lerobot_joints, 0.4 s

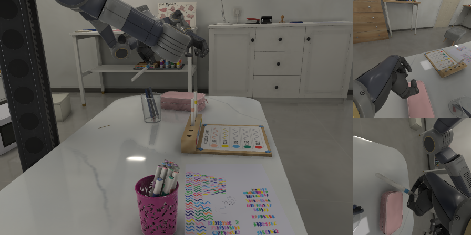R joints -1 60 -81 101 45 -66 -18, 339 176 201, 45 5 -89, -28 95 -9, 1, tips 17 35 106, 19 57 108, 6 45 63, -10 43 56, -22 42 51. L joints 46 47 -49 78 80 -83 -4, 526 162 221, -31 -56 -77, -89 46 2, 14, tips 17 -27 106, 17 -67 108, 7 -44 74, -10 -40 66, -21 -39 60. Torso joints 379. Base. Camera 157 -1106 404, 20 92 -33, 97 -22 -3
{"right_j1.pos": -1.0, "right_j2.pos": 59.7, "right_j3.pos": -81.3, "right_j4.pos": 101.3, "right_j5.pos": 44.5, "right_j6.pos": -66.4, "right_j7.pos": -18.5, "right_grip.pos": 1, "right_thumb_x.pos": 17.4, "right_thumb_y.pos": 34.9, "right_thumb_z.pos": 106.0, "right_index_x.pos": 18.5, "right_index_y.pos": 56.5, "right_index_z.pos": 107.7, "right_middle_x.pos": 6.4, "right_middle_y.pos": 44.8, "right_middle_z.pos": 62.5, "right_ring_x.pos": -10.0, "right_ring_y.pos": 43.2, "right_ring_z.pos": 55.7, "right_little_x.pos": -21.9, "right_little_y.pos": 42.1, "right_little_z.pos": 50.9, "left_j1.pos": 46.2, "left_j2.pos": 46.6, "left_j3.pos": -48.5, "left_j4.pos": 77.5, "left_j5.pos": 79.7, "left_j6.pos": -82.8, "left_j7.pos": -4.0, "left_grip.pos": 15, "left_thumb_x.pos": 17.4, "left_thumb_y.pos": -26.6, "left_thumb_z.pos": 106.3, "left_index_x.pos": 17.3, "left_index_y.pos": -67.5, "left_index_z.pos": 107.7, "left_middle_x.pos": 6.6, "left_middle_y.pos": -43.9, "left_middle_z.pos": 74.5, "left_ring_x.pos": -9.8, "left_ring_y.pos": -39.9, "left_ring_z.pos": 65.9, "left_little_x.pos": -21.4, "left_little_y.pos": -38.7, "left_little_z.pos": 59.6, "t1.pos": 378.6, "forward.pos": 0.0, "left.pos": 0.0, "turn_left.pos": 0.0}

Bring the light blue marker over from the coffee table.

{"right_j1.pos": 5.2, "right_j2.pos": 57.9, "right_j3.pos": -82.9, "right_j4.pos": 113.5, "right_j5.pos": 19.2, "right_j6.pos": -70.1, "right_j7.pos": -5.8, "right_grip.pos": 1, "right_thumb_x.pos": 17.5, "right_thumb_y.pos": 39.9, "right_thumb_z.pos": 103.9, "right_index_x.pos": 19.6, "right_index_y.pos": 50.8, "right_index_z.pos": 104.9, "right_middle_x.pos": 6.4, "right_middle_y.pos": 44.6, "right_middle_z.pos": 62.7, "right_ring_x.pos": -10.1, "right_ring_y.pos": 43.5, "right_ring_z.pos": 55.6, "right_little_x.pos": -21.4, "right_little_y.pos": 41.8, "right_little_z.pos": 51.3, "left_j1.pos": 41.5, "left_j2.pos": 50.1, "left_j3.pos": -46.4, "left_j4.pos": 79.8, "left_j5.pos": 84.2, "left_j6.pos": -83.8, "left_j7.pos": 13.5, "left_grip.pos": 15, "left_thumb_x.pos": 17.5, "left_thumb_y.pos": -25.8, "left_thumb_z.pos": 106.4, "left_index_x.pos": 17.3, "left_index_y.pos": -68.0, "left_index_z.pos": 107.7, "left_middle_x.pos": 6.6, "left_middle_y.pos": -44.0, "left_middle_z.pos": 74.5, "left_ring_x.pos": -9.9, "left_ring_y.pos": -39.9, "left_ring_z.pos": 66.1, "left_little_x.pos": -21.0, "left_little_y.pos": -38.9, "left_little_z.pos": 59.7, "t1.pos": 379.8, "forward.pos": 0.0, "left.pos": 0.0, "turn_left.pos": 0.0}
